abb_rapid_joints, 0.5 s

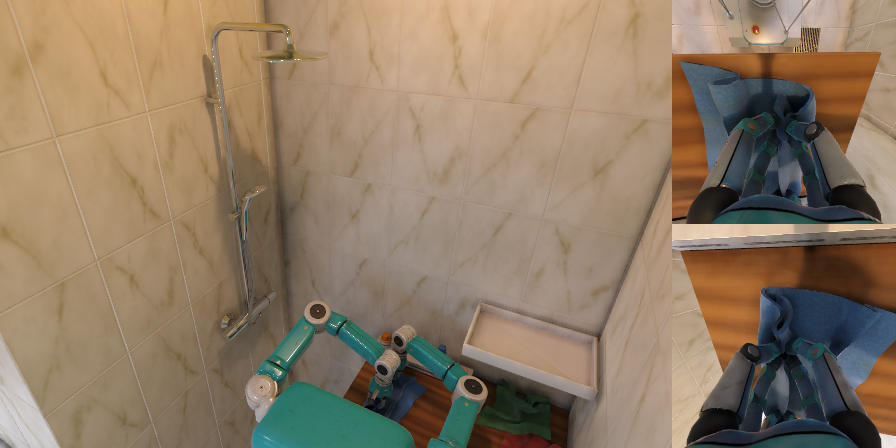R joints 89 27 -65 81 -91 87 27, 489 -2 49, 0 17 -99, -71 -70 -12, 7, tips 0 -10 124, 11 0 124, 0 11 124, -12 0 124. L joints 111 24 -88 103 -75 81 -128, 350 1 46, 1 15 -99, -70 71 10, 5, tips 0 7 124, 13 0 125, 0 -11 124, -13 0 124. Torso joints 330. Base. Camera -615 -357 1357, 77 42 -49, 47 -88 0
T_ROB_R: MoveAbsJ [88.6,26.8,-65.4,81.5,-90.7,87.0,26.6], vmax, fine, tool0;
T_ROB_R: g_MoveTo 7.2;
T_ROB_R: Set_thumb [0.0,-9.6,124.1];
T_ROB_R: Set_index [10.6,0.0,123.9];
T_ROB_R: Set_middle [0.0,11.0,124.3];
T_ROB_R: Set_ring [-11.8,0.0,124.5];
T_ROB_L: MoveAbsJ [110.6,23.7,-88.4,102.6,-75.2,81.3,-127.9], vmax, fine, tool0;
T_ROB_L: g_MoveTo 4.7;
T_ROB_L: Set_thumb [0.0,7.1,124.1];
T_ROB_L: Set_index [13.1,0.0,124.9];
T_ROB_L: Set_middle [0.0,-11.0,123.6];
T_ROB_L: Set_ring [-12.7,0.0,123.9];
Set_torso [329.9];
Set_base [0.0,0.0,0.0];

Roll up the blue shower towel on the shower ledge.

T_ROB_R: MoveAbsJ [98.1,12.4,-72.9,63.0,-91.1,98.7,24.8], vmax, fine, tool0;
T_ROB_R: g_MoveTo 0.0;
T_ROB_R: Set_thumb [0.0,5.4,115.7];
T_ROB_R: Set_index [-9.0,0.0,111.9];
T_ROB_R: Set_middle [0.0,-9.2,112.1];
T_ROB_R: Set_ring [8.6,0.0,112.3];
T_ROB_L: MoveAbsJ [102.9,39.5,-84.4,117.3,-82.6,67.6,-127.9], vmax, fine, tool0;
T_ROB_L: g_MoveTo 0.0;
T_ROB_L: Set_thumb [0.0,-8.2,115.5];
T_ROB_L: Set_index [-8.1,0.0,112.6];
T_ROB_L: Set_middle [0.0,7.4,112.3];
T_ROB_L: Set_ring [7.5,0.0,112.7];
